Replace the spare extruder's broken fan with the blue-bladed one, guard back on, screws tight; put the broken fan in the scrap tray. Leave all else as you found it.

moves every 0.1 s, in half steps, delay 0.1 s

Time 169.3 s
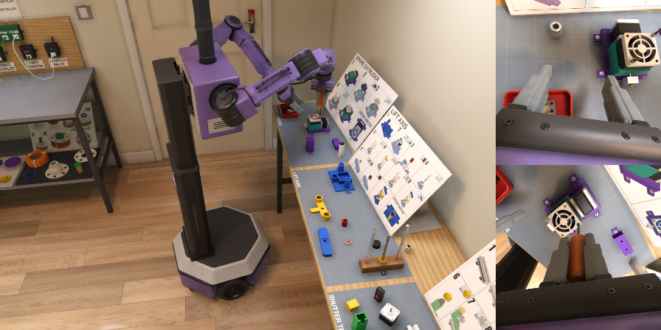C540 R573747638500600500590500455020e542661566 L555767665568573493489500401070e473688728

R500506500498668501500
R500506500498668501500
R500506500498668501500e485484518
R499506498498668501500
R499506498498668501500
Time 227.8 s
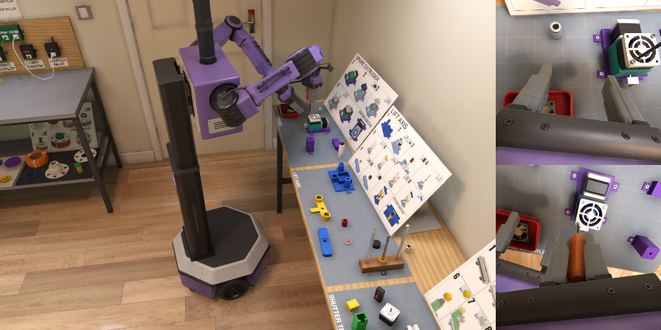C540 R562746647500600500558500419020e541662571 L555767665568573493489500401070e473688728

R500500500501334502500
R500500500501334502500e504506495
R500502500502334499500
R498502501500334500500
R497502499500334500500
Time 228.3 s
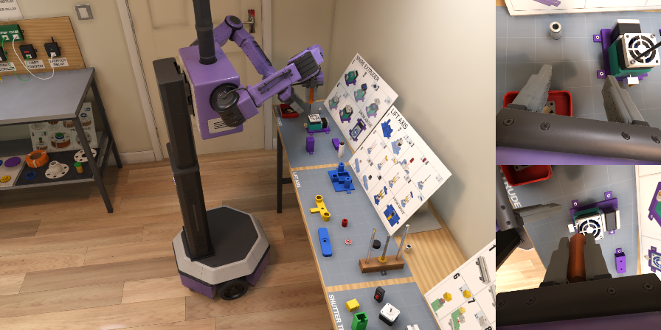C540 R562746647500600500599500516020e542664570 L555767665567573493489500401070e473688728

R500500500500332500500
R499500498500332500500
R499500498500332500500
R499502498500334500500
R500502500500342500500e500502500
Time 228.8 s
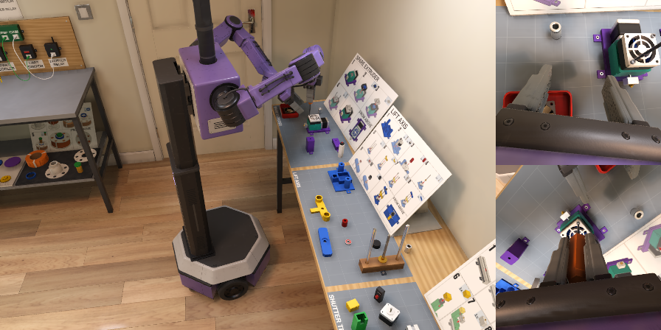C540 R562746646500600500529500596020e543666569 L555767665567573493489500401070e473688728

R500500500500382500500
hold
hold
hold
R500500500500496500500
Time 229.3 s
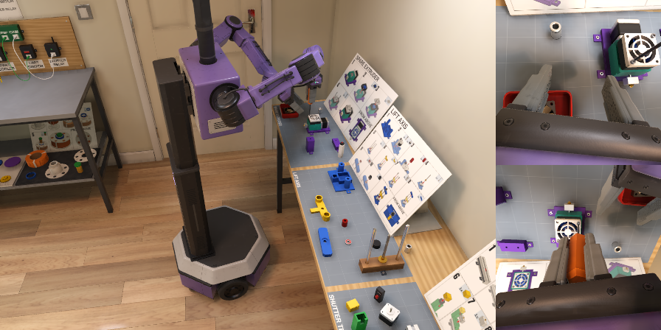C540 R562746646500600500468500595020e543666569 L555767665567573493489500401070e473688728

hold
hold
hold
R499506498
R499512498500502500500
R499512498500512500500
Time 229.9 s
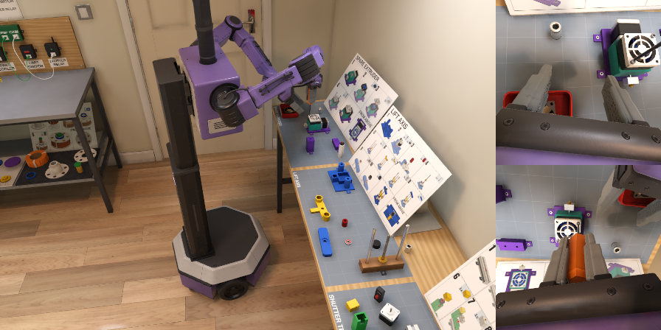C540 R562746646500600500466500594020e543666569 L555767665567573493489500401070e473688728

R500508500500530500500
R500504500500570500500
R500504500500610500500
R500504500500642500500
R501504502500658500500
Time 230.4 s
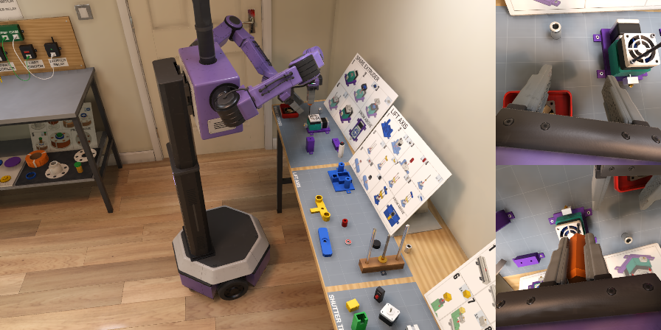C540 R562747646500600500504500600020e543667569 L555767665568573493489500401070e473688728

R501504502500666500500e497496506
R503504501500668500500
R502504499500668500500
R502504499500668500500
R502504499500668500500e494490506
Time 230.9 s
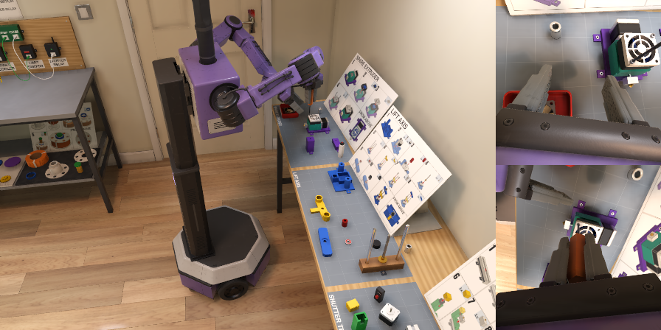C540 R562747647500600500590500543020e543666569 L555767665568573493489500401070e473688728

R502504499500668500500
R502504499499668498500
R500504500497668499500
R503504501497668499500
R502504499498668501500
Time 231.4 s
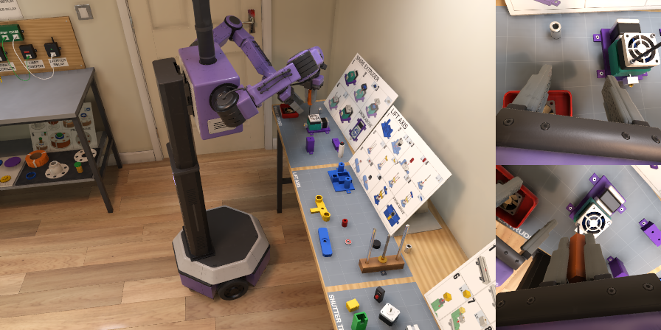C540 R562747647500600500578500438020e542664570 L555767665568573493489500401070e473688728

R502504499500668500500e492488507
R502504499499668498500
R500504500499668498500
R500504500497668499500
R500504500500668500500
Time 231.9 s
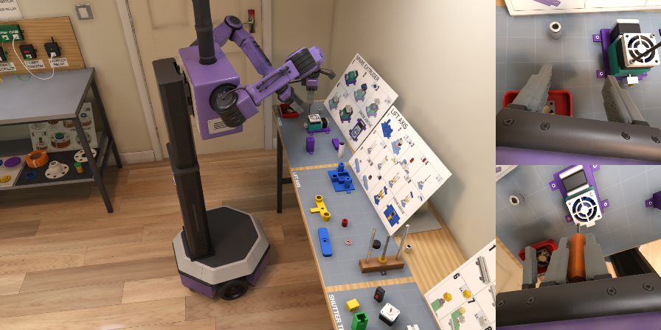C540 R562747646500600500479500402020e540662571 L555767665568573493489500401070e473688728

R502504499500668500500
R500504500500668500500e490486510
R500504500500668500500
R500504500498668501500
R500502500498658501500
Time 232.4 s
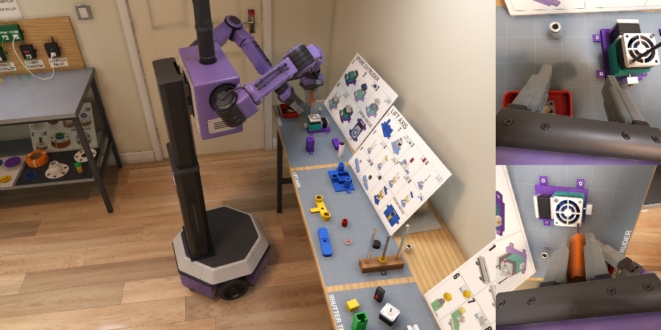C540 R562747646500600500403500476020e539660573 L555767665568573493489500401070e473688728

R500494500
R500484500500542500500
R500482500500462500500
R500486500500400500500e501498493
R500494500500360500500
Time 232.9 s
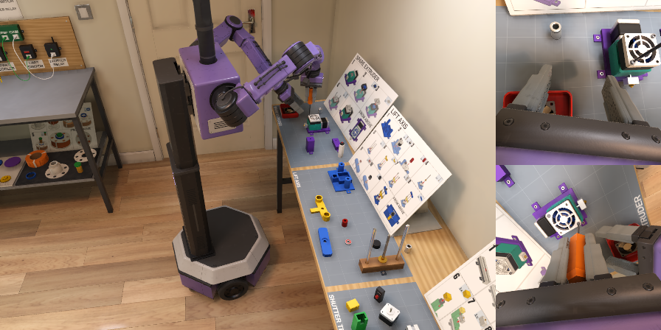C540 R562746646500600500402500518020e537658573 L555767665567573493489500401070e473688728

R502498499500342500500
R502500499500336500500
R502500499502336499500
R500500500502334499500
R500500500502334499500
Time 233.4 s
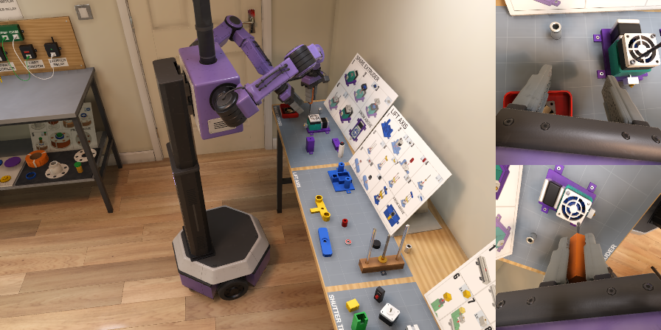C540 R562745646500600500435500424020e539660572 L555767665567573493489500401070e473688728

R500502500500334500500
R500502500500334500500e505508497
R501502502500334500500
R499500503500334500500
R498500501500332500500
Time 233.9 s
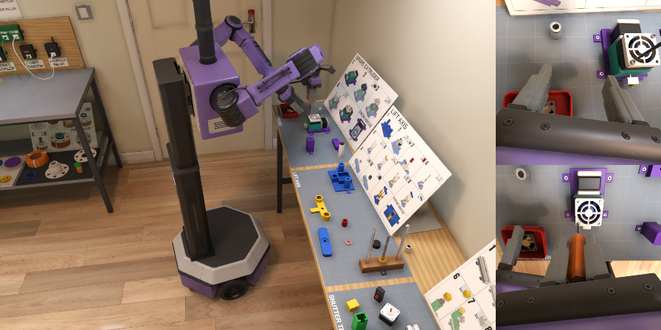C540 R562746646500600500539500408020e541662570 L555767665567573493489500401070e473688728

R498500501502332499500
R499502498500332500500
R500502500500334500500
R500502500500334500500
R500500500500334500500e502504499
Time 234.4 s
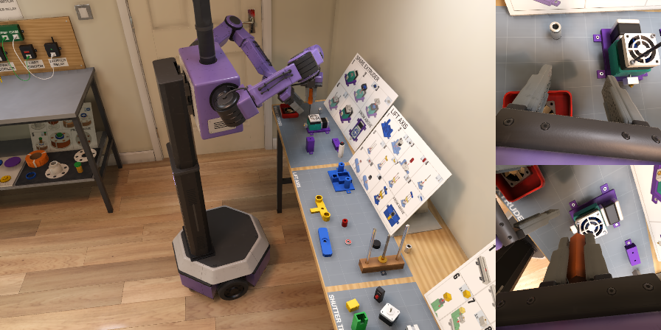C540 R562746647500600500600500494020e542665570 L555767665567573493489500401070e473687728

R499500498501334502500
R499500498500334500500
R499500498500334500500
R500500500500332500500
R500502500500332500500
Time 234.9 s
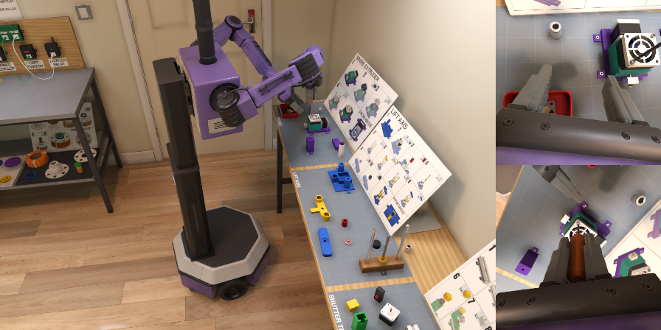C540 R562746647500600500550500587020e543666569 L555767665567573493489500401070e473688728

R500502500500340500500
R499502498500382500500
R499500498
hold
R500498500500490500500
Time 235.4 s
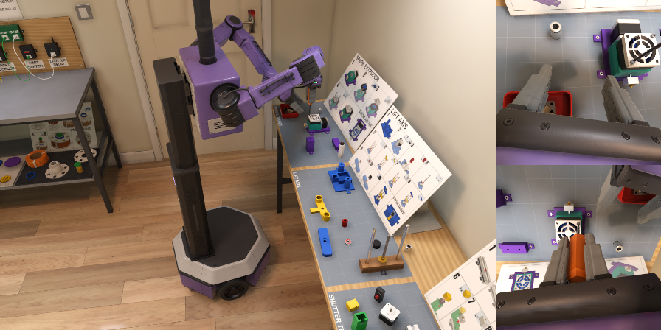C540 R562746646500600500469500595020e543667568 L555767665567573493489500401070e473688728

hold
hold
hold
R500506500
R499512498
R499512498500512500500
